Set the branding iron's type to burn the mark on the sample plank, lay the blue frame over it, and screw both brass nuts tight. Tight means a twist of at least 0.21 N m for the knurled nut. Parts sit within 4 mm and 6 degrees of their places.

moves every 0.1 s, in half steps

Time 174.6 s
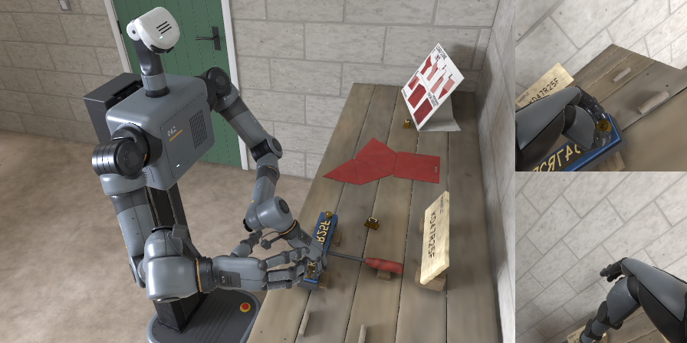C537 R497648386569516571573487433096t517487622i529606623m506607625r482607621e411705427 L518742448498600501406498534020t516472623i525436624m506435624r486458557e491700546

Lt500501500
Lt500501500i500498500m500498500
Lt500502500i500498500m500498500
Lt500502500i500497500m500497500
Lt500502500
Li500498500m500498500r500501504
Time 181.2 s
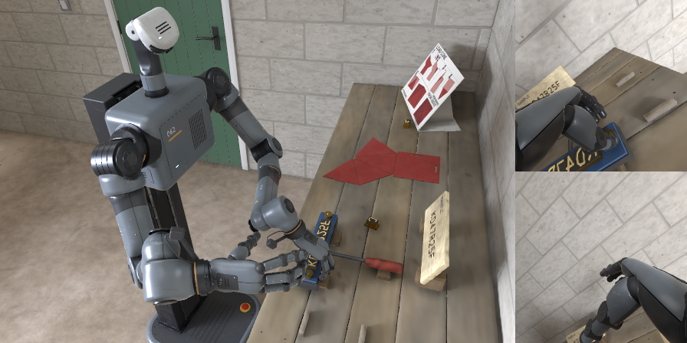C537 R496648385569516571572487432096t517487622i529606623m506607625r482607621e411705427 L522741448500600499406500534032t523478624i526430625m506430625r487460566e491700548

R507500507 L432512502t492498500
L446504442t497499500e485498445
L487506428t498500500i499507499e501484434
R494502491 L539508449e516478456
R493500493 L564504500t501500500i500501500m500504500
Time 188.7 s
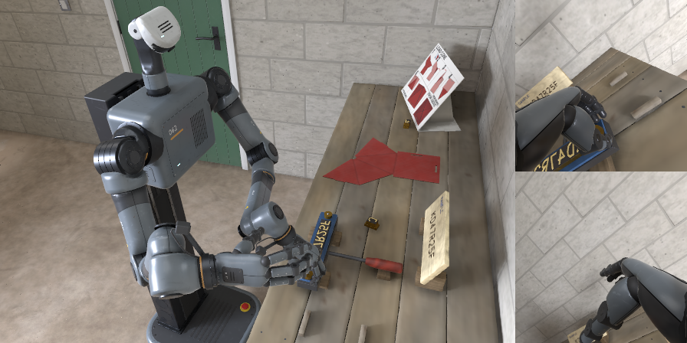C537 R497648386569516571573487433096t517487622i529606623m506607625r482607621e411705427 L518743441501600501406501533031t517477624i526430625m506429625r487460566e488700539

L551500551
R505496515 L506496573i500499500
R507494519 L454500558
R507496511 L434508510t490501500
R506500499 L447504445500498500500t497501500e485496448
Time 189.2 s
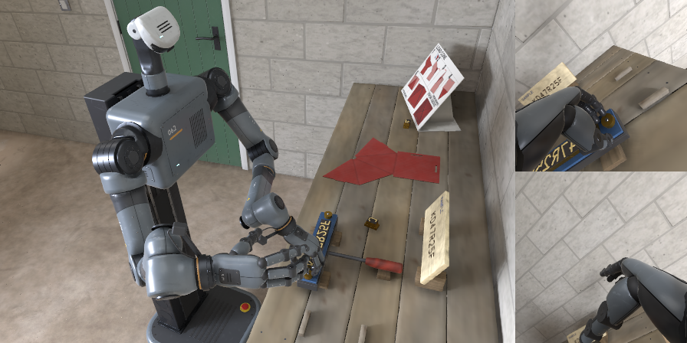C537 R497648387569517571573486433096t517487622i529606623m506607625r482607621e411705427 L515742450501600499406501534033t517477624i526425625m506430625r487460566e486703548

R499504490 L490508430502500501500i500505500
R495506485 L532508428t501500500i500505500m500499500
R501508479 L495504492503500499500i500499501m500494501 B500500499
R501508479 Li500498500
R502496508 L489498521t500501500m500499500
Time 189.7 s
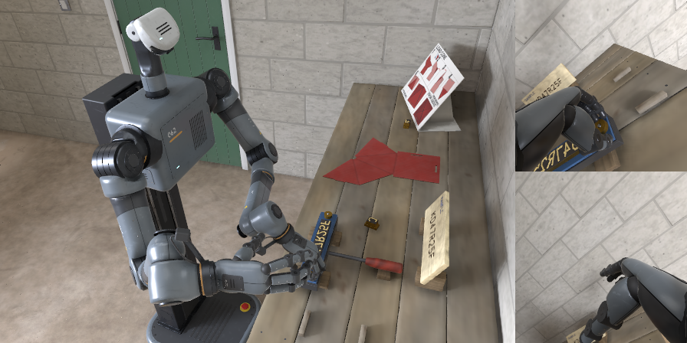C537 R498649384568516571573487433096t517487622i529606623m506607625r482607621e412705427 L516743446503600504405502530032t517477624i526430624m506426625r487460566e486702544

R505490522 L502496515497498501500
R506496513 Lm500504499
L501502503499502502500
R498506489 L500506507497506505500m500501500
R496502495 L491504504496508507500m500499500
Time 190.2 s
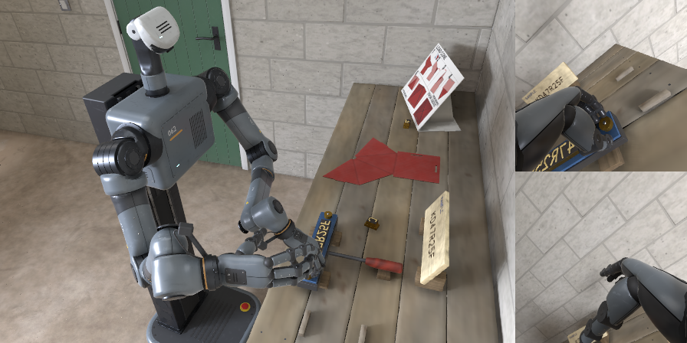C537 R499649387568516571573487433096t517487622i529606623m506607625r482607621e412705427 L516742449501600501405501531032t517478624i526428624m506430624r487460566e486702547

R498496503 L470502472
L478504448e495488447
R496502495 L519504441i500504500e513478454
R491508480 L549502460496506502500m500500501
R491506480 L557504526i500501500
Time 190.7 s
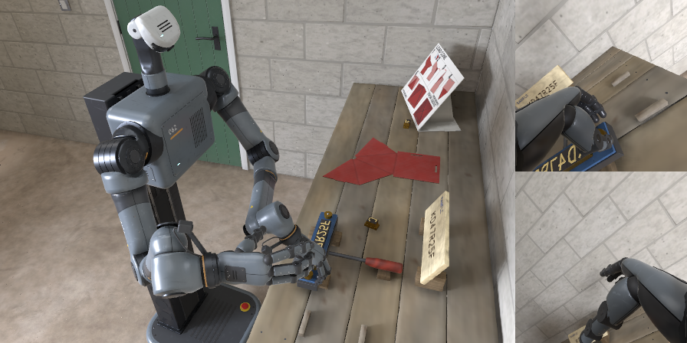C537 R498648387568516571573487433096t517487622i529606623m506607625r482607621e412704427 L521743442499600500406499533033t517478624i526430625m506428624r487460566e488699541

L521498568i500499500
R506492520 L471500569t496496499
R513494520 L439508530t493496500
R510500504 L443502459e484502462
L472506428t500499500m500507499e496488436
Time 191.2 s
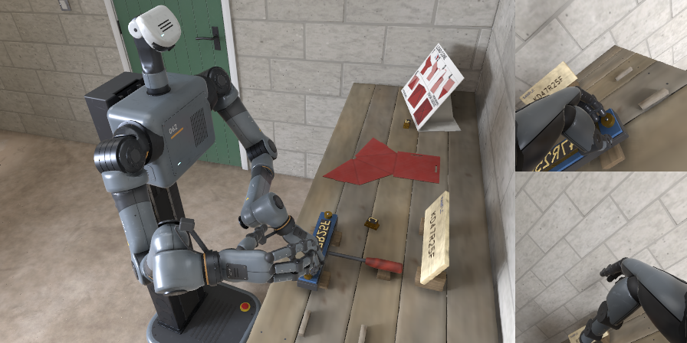C537 R500647389568517571573486434096t517487622i529606623m506607625r482607621e413704427 L516742451500600498406501533035t516477624i526426625m506425625r487460566e486702547

R492506486 L525508438t501500500i500504500e510480450
R494502491 L562510485t501501500i500501500m500505500e522482488
R499498502 L560500543m500501500
L524498574
L470502562m500499500
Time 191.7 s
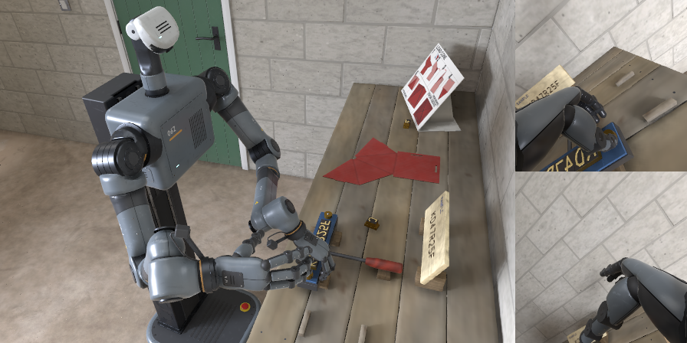C537 R498648386568516571573487433096t517487622i529606623m506607625r482607621e412704427 L523741448499600499406500533034t522480624i526429625m506429625r487460566e489700547

R506500506 L433508517t493496499
L437502453t498499500
R497502493 L469506429m500507499e494488435
R494502491 L524508439i500503500m500504499e516478449
L562510485t501500500i500501500m500505500
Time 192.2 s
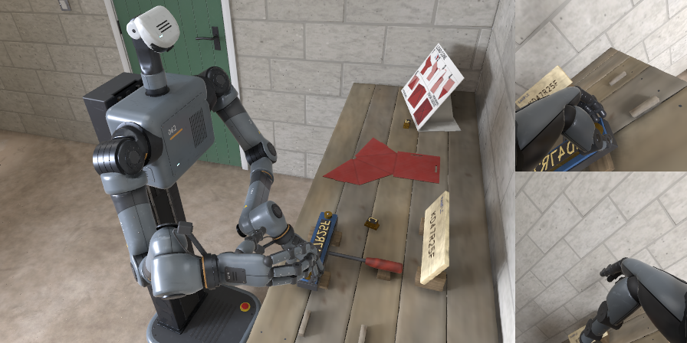C537 R499648388568516572573487433096t517487622i529606623m506607625r482607621e412704427 L514742443500600499406500533033t516477624i526429625m506427625r487460566e487700541

L563500542m500501500
L525498573
L469502561m500499500
R506498506 L433508517t493496499
L439502454t498499500e482502460
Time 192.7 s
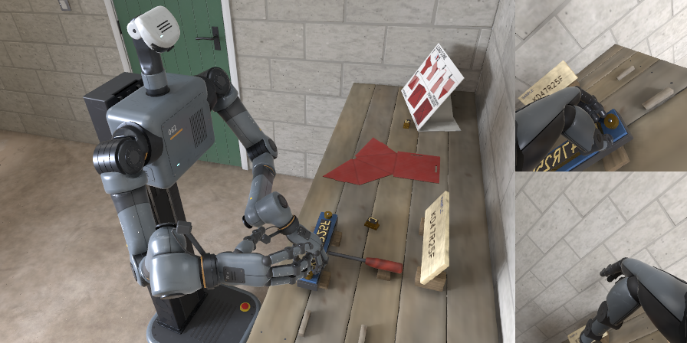C537 R499648388568517571573487433096t517487622i529606623m506607625r482607621e412704427 L517742452500600499406500533035t517477623i526428625m506423626r487460566e486703550

L469506429m500506499e496488436
R495504492 L524508439t501501500e510480450
R495502492 L562510485e522484488
L555500540e519498538
L524498563497490501500
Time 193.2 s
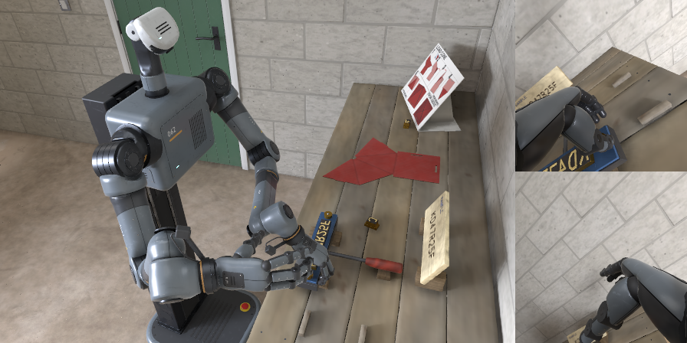C537 R498649386568516571573487433096t517487622i529606623m506607625r482607621e412704427 L522743442499600500406499533034t519479624i526429625m506429625r487460566e489700544

R501496510 L492504540500464500500t495497500
R504500505 L473510505502454501500t494496500m500499500
R505504496 L479508492503472499500t495500500
L493504493t498501500
R498500499 Lt500501500
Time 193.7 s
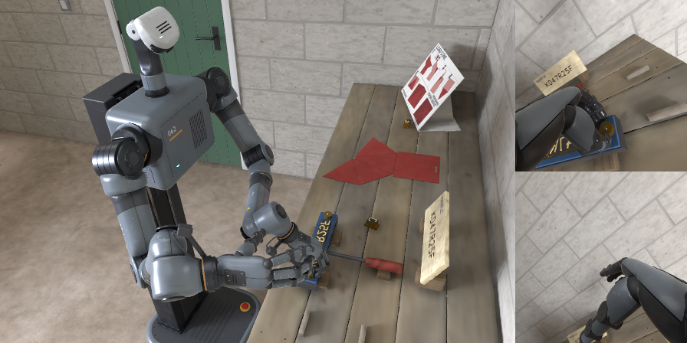C537 R499648386568516571573487433096t517487622i529606623m506607625r482607621e412704427 L519743448500600499400500509032t515477623i526429625m506428625r487460566e483702541

L499498502t501501500
L498500499t502496500i500504500m500504500
R498500499 L499502494t501495500i500505500m500505500
L497504493503500499500i500505500m500505500
Lt501501500i500505500m500505500
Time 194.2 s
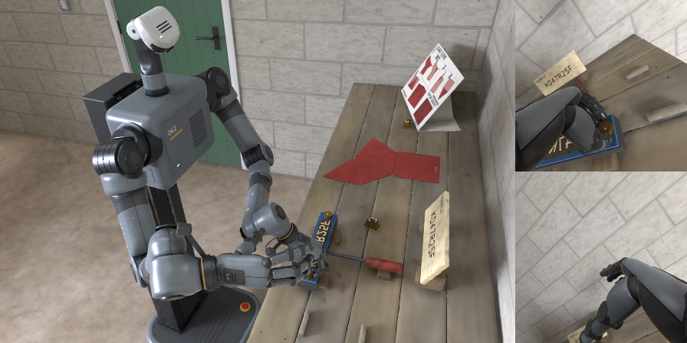C537 R499648387568516571573487433096t517487622i529606623m506607625r482607621e412704427 L519743448500600500400500509025t516475624i525434625m506433625r487460566e483702540

L501500498500506500500i500505500m500505500
L502500501498520499500i500505500m500505500
L499500502500530500500m500505500
L497500501500534500500i500500499m500505500e523494531
L498500499500536500500t500495499i500504499m500502499
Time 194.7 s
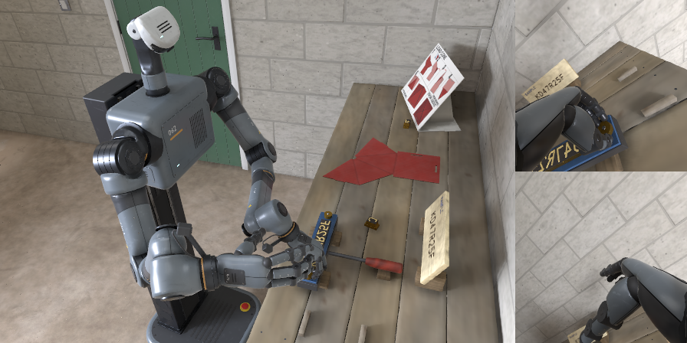C537 R499648387568516571573487433096t517487622i529606623m506607625r482607621e412704427 L519743448500600500404500529022t517477624i525437625m506439625r487460566e486701545

L497500498500536500500t501480495i499512497m500508496r500500498
L496498500498536499500t503469490i499517495m500513493r500500497
L497498498498536499500t503469489i499517494m500514493r500500497
L497498498500536500500t502466487i498520492m500516492r500500497
L497498498500536500500t501463484i498522490m500518490r500500497
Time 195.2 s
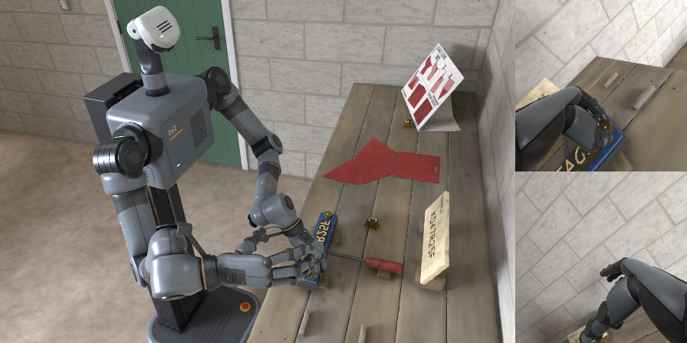C537 R499648387568516571573487433096t517487622i529606623m506607625r482607621e412704427 L519743448501600500417500556017t520473623i525438625m506440624r487460563e491699552

L495500497500536500500t500462483i498523490m500519490r500500497
L497500498500536500500r500500497
L496500500499536502500t498463483
L494500498499538502500t496463483m500518490r500499498
L492500497498538499500e528476515
